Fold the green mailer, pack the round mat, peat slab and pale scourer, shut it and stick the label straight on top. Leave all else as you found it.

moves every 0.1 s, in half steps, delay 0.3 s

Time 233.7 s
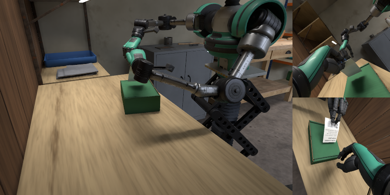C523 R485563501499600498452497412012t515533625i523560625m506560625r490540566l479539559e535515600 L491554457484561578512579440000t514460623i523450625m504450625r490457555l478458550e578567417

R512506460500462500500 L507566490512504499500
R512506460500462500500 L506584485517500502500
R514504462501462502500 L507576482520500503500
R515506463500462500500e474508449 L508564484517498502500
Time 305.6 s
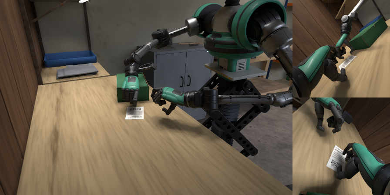C523 R489597443501599485503485401027t516518606i517577608m506543575r490540566l479539559e525534546 L511589428440575530567567466028t516483607i516424608m506456575r490460566l478461560e640561399

R505510504
R504506502
R504502499
R504500495
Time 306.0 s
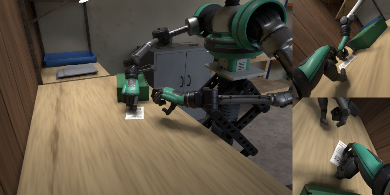C523 R489602445500600496503496400027t516518606i517577608m506543575r490540566l479539559e525533543 L511589428441575530567566467028t516483607i516424608m506456575r490460566l478461560e640561399

R505500494
R505500494
hold
Rt501500500
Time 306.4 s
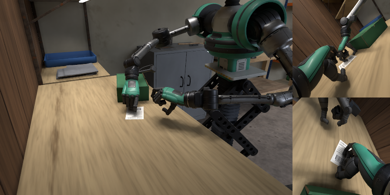C523 R488603445500600497503497400027t516518606i517577608m506543575r490540566l479539559e525533542 L511589428441575530567566466028t516483607i516424608m506456575r490460566l478461560e640561399

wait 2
R506500498
R506500495497500500500t500501500
R507500492496500501500
R507500492493500500500t500502499
R507500490493500500500t500503499
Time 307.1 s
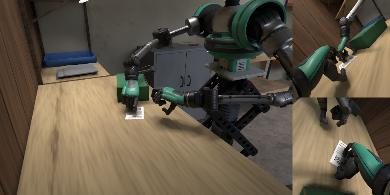C523 R488603444500600497503497400029t516516607i517577608m506543575r490540566l479539559e525533541 L511589428441575530567566466028t516483607i516424608m506456575r490460566l478461560e640561399

R507498490493500500500
R507498490493500500500t500504499
R507498490490500500500
R508498491490500500500t499505498
